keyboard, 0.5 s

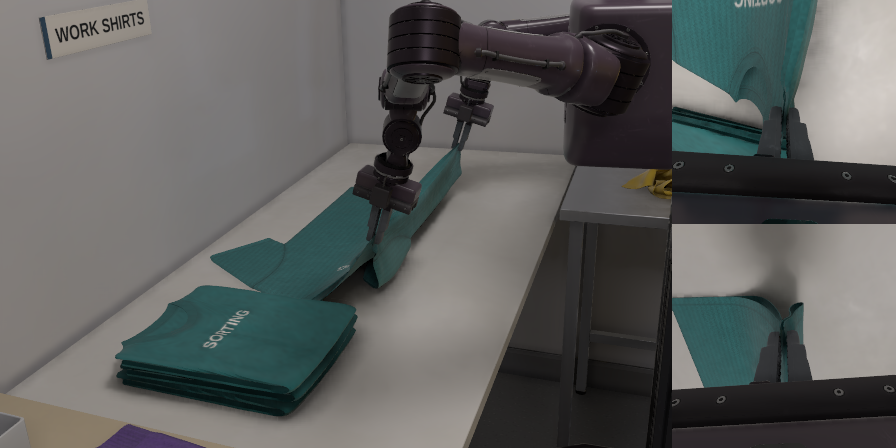R 281 540 1882, -25 96 11, 89 28 -37, 6. L 43 541 1308, -25 96 11, 89 27 -37, 5. Base. Camera 687, -2 37 93, 100 6 0

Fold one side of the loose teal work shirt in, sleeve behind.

R> d31 f34 s13 i1 j3 L> d31 f33 s13 i2 j3 x5
